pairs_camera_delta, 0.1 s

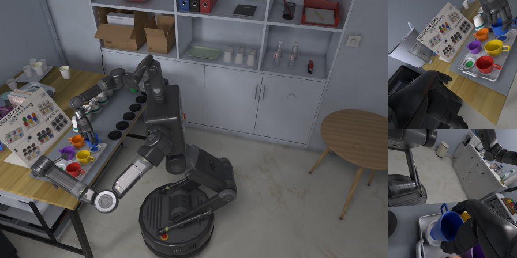R -600 53 1822, 1 75 66, 49 57 -66, 65, tips 15 7 124, 23 87 125, 6 87 125, -10 43 56, -22 42 51. L -686 244 1488, 1 75 67, 68 48 -55, 96, tips 15 12 123, 21 -106 124, 4 -106 125, -13 -107 122, -28 -104 102. Base. Camera 2094, -1 -75 -66

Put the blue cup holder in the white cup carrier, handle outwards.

R: position x=+0 y=+14 z=+14 rotation rx=-0.3 ry=-0.4 rz=+0.5 grip=-15 thumb thumb_x=+0 thumb_y=+9 thumb_z=+0 index index_x=+0 index_y=-5 index_z=+0 middle middle_x=+1 middle_y=-5 middle_z=-1 ring ring_x=+0 ring_y=+0 ring_z=+0 little little_x=+0 little_y=+0 little_z=+0 | L: position x=+0 y=+0 z=+0
